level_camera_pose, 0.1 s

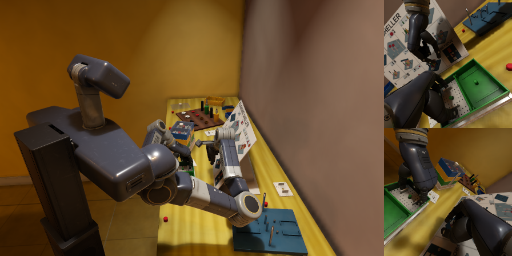R 77 693 996, -1 100 6, -25 -6 97, 5, tips 15 32 125, 16 61 126, 6 43 74, -10 40 66, -22 39 59. L -58 732 1000, -1 100 -1, -100 -1 -7, 34, tips 15 -13 124, 15 -79 125, 6 -45 62, -10 -43 56, -22 -42 51. Base. Camera 795, -1 46 89, 100 2 0
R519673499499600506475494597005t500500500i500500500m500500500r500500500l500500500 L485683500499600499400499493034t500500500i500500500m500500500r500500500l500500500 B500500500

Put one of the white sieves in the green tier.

L485683500499600499400499493018t500489499i501510499m500501501
